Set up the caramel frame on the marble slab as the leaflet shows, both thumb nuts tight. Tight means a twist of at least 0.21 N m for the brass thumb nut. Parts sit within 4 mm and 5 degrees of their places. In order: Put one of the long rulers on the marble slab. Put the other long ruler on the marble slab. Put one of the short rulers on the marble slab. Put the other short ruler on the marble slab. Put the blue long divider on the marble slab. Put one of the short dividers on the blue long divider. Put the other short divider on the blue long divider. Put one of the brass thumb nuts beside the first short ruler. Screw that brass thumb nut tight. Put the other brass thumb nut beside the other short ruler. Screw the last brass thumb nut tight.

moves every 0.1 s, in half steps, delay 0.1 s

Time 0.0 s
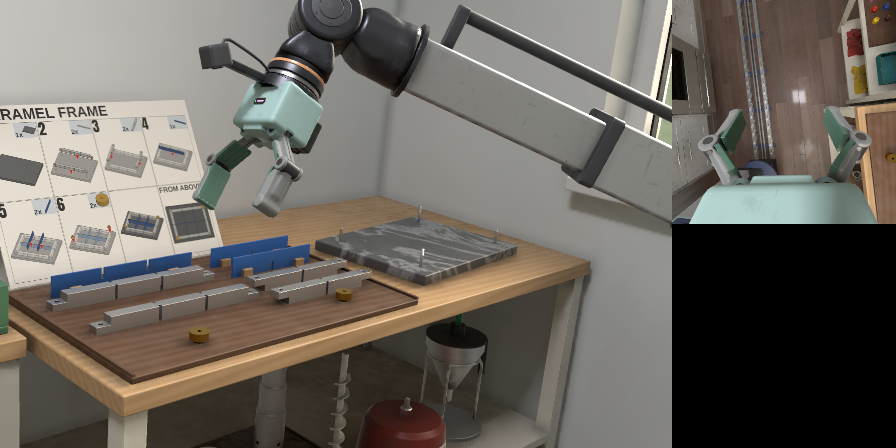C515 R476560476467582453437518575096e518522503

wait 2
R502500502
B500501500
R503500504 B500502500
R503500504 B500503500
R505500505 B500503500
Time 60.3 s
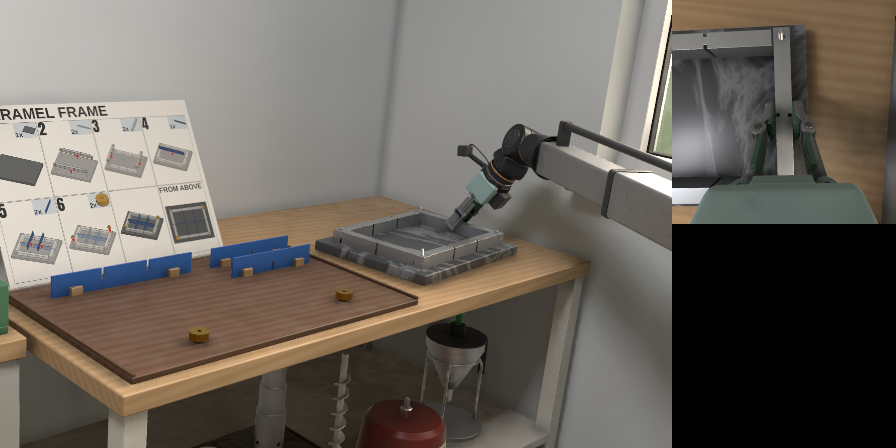C515 R571620721455582536563500577020e604574676

hold
hold
R500502500500500500514
hold
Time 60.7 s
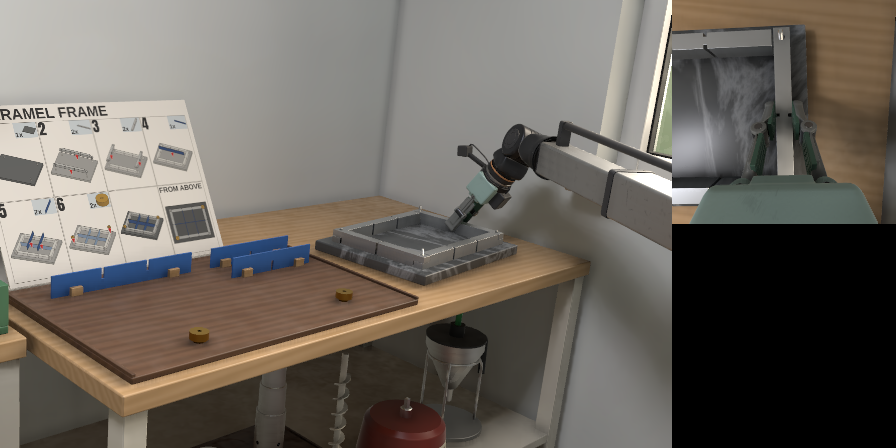C515 R571620721455582536563500578020e604574676

hold
hold
hold
hold
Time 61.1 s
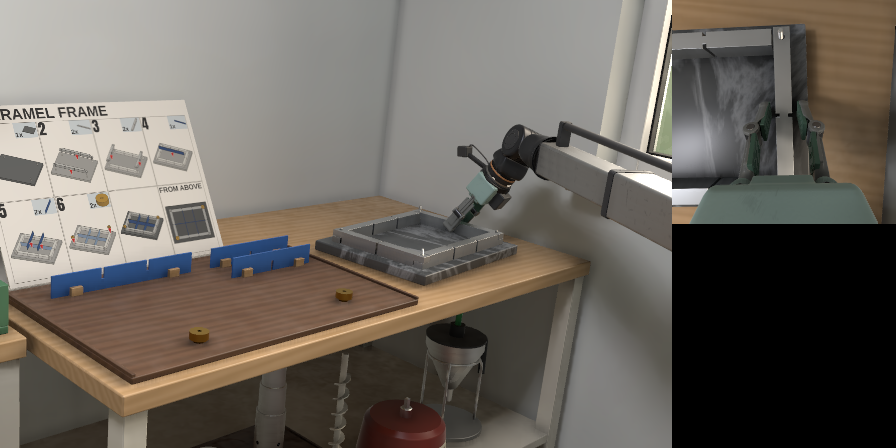C515 R571620721455582536563500578034e604574676

R498464500
R495430495500498500487
R472408479502494498500
R445416457504486497500
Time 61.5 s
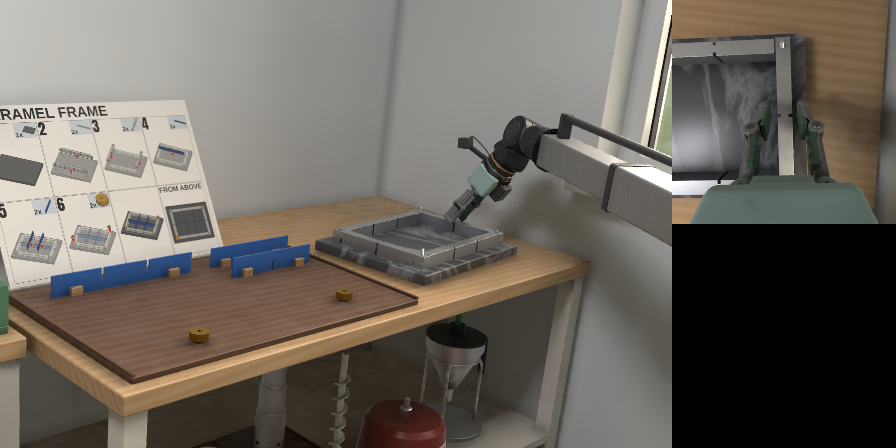C515 R570611720455582536562500578032e603567675

R413442435507478495500
R391464418509472493500
R380480407509470493500
R375486404511468495500
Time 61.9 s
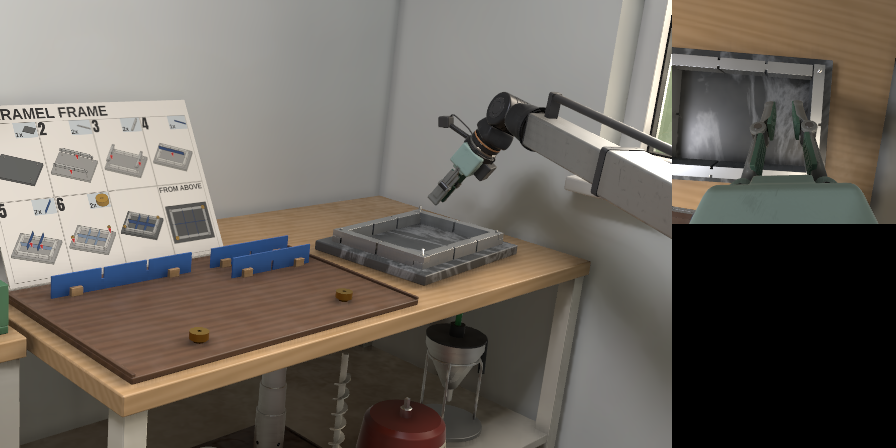C515 R554604708453582533551494586021e590560666

R373486402511468495500
R373486402511468495500
R373488402511468495500
R375488402509468495500
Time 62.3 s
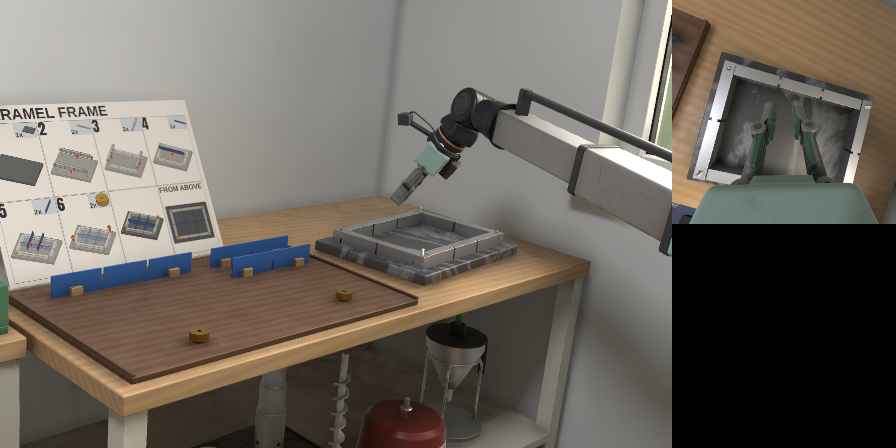C515 R535602693451582530536488592021e577558656

R375490404509468495500
R375492404507466495500
R373496402505466495500
R373496402503466494500
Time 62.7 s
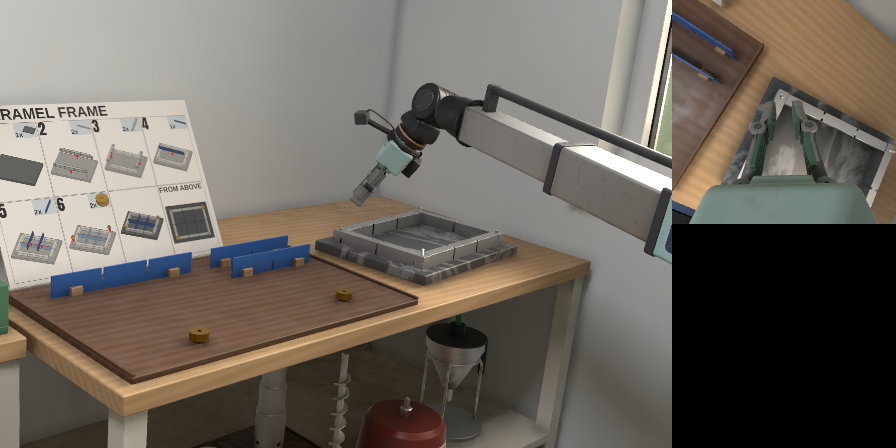C515 R514600677448582524518482597021e560557644

R373498400501466494500
R375500400501464494500
R375502402499464494500
R375504402497462494500
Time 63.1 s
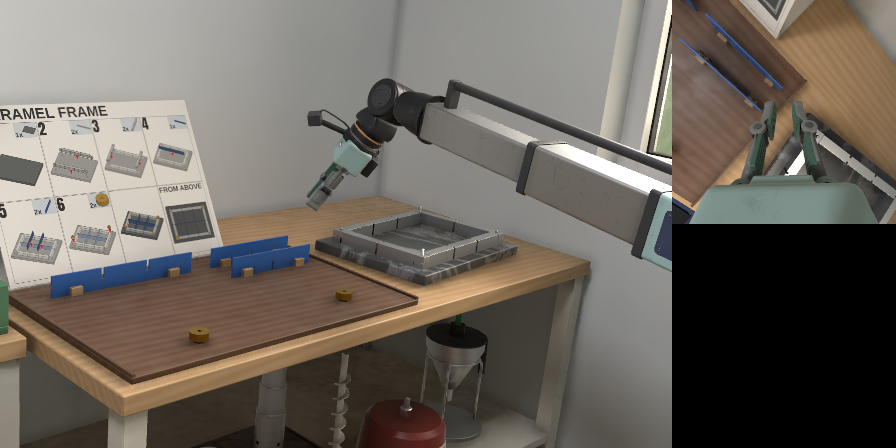C515 R491600658447584514495481598021e537555632

R375504402495462495500
R375506400493462495500
R375508400490462497500
R373510400488460497500
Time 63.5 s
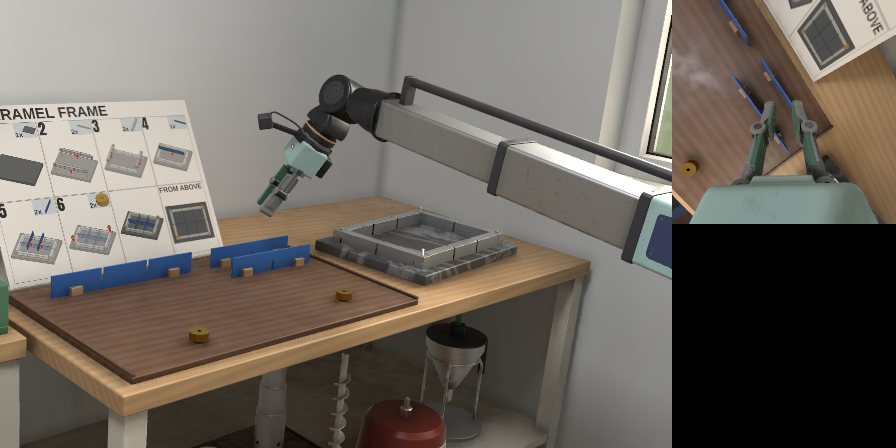C515 R473601644448586501476484596021e522555627

R373512400486460498500
R375512402486460498500
R375512400484460500500
R375510400484460502500
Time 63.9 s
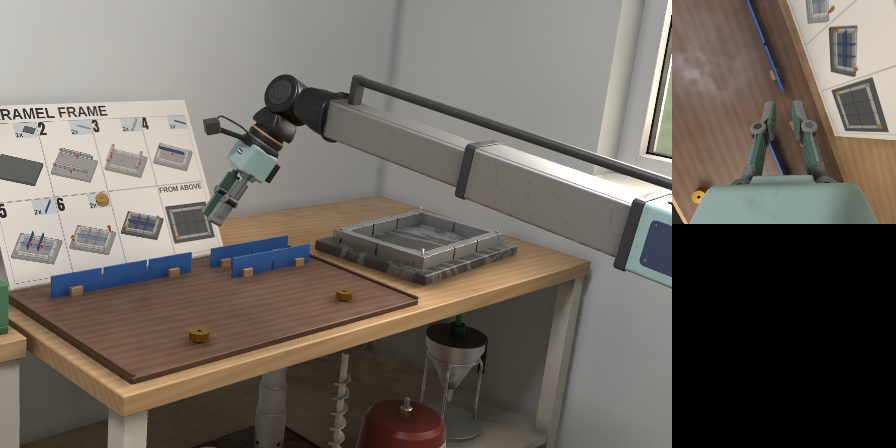C515 R449603625452586481452492588021e496557621

R375512400483462504500
R379516403483462506500
R395528417485468506500
R419538436487474507500
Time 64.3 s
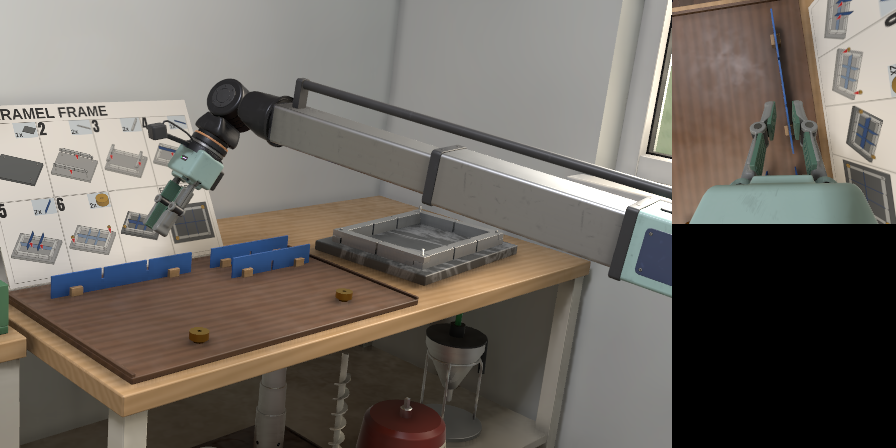C515 R431605611456583465436498577021e480559617

R450530460
R476516481
hold
R498502498500498500500
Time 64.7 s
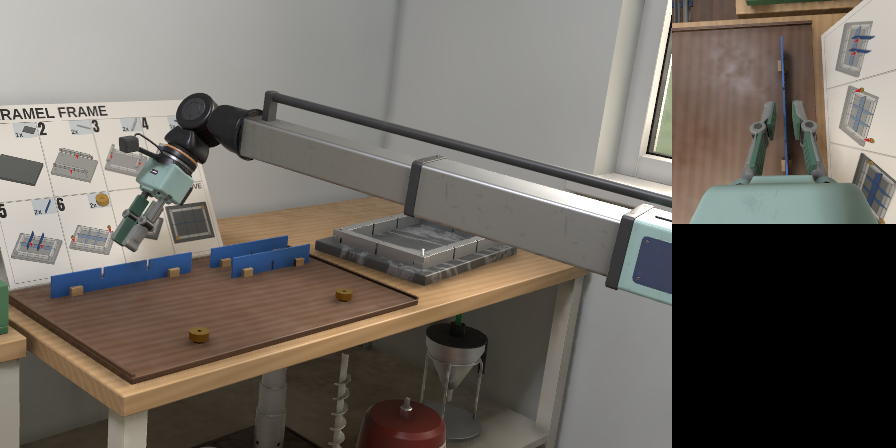C515 R423609604457580458430500571021e468565615

hold
hold
hold
hold
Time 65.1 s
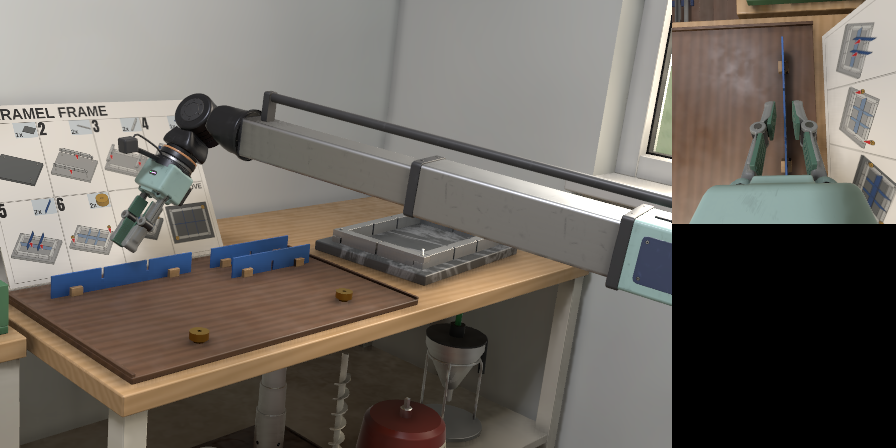C515 R423610604457580458429500571021e468566615

hold
hold
R500518502
R500536502
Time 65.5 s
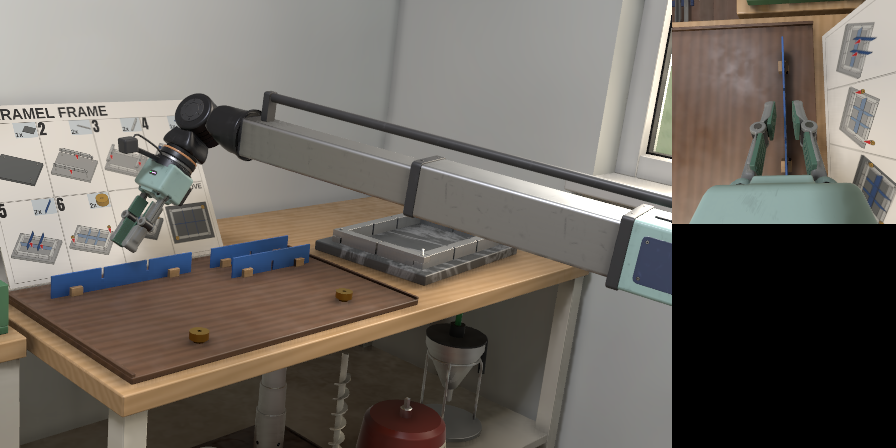C515 R423610604457580458429500571021e468566615

R500550502
R500552500
R502546500
R502540500
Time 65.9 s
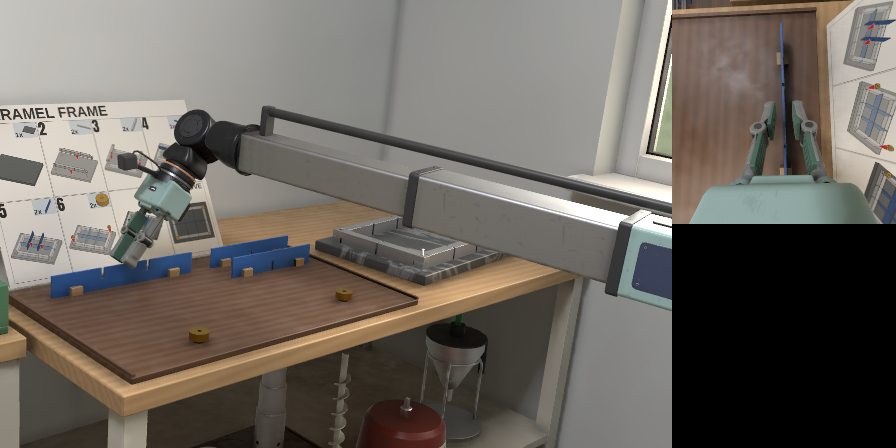C515 R423618604457580458429500571021e468573615

R500526500
hold
hold
R500500500500502500479
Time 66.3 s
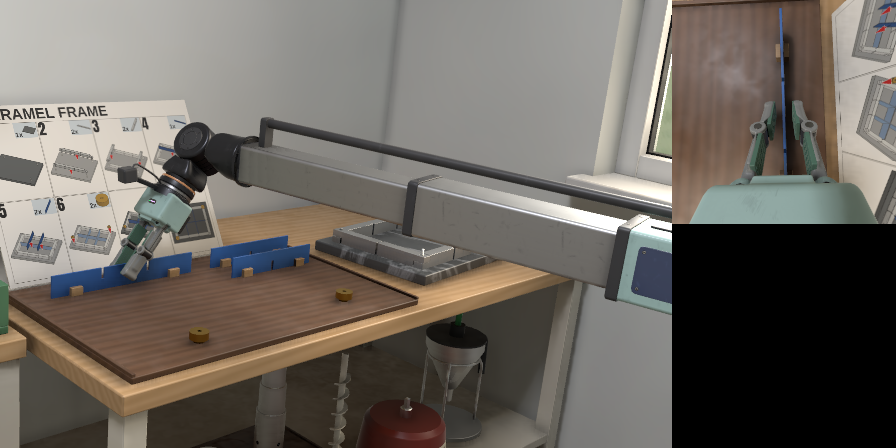C515 R423621604457580458429500571021e468576615

hold
hold
hold
hold
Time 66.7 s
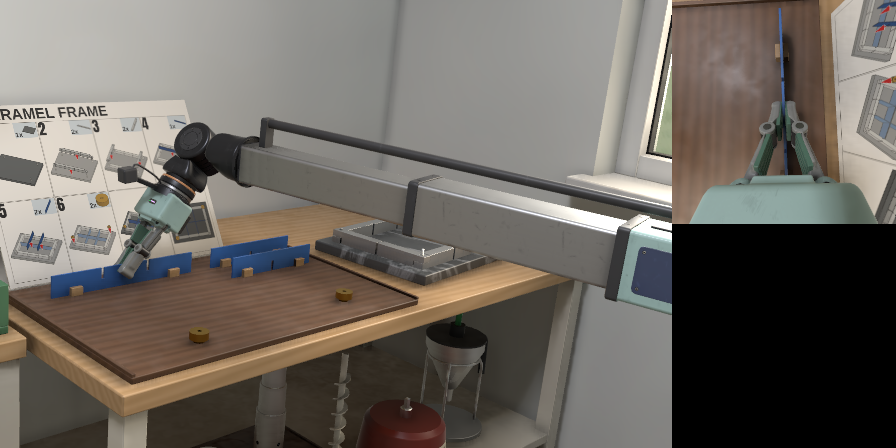C515 R423621604457580458430500571002e468576615

hold
hold
hold
R500460500
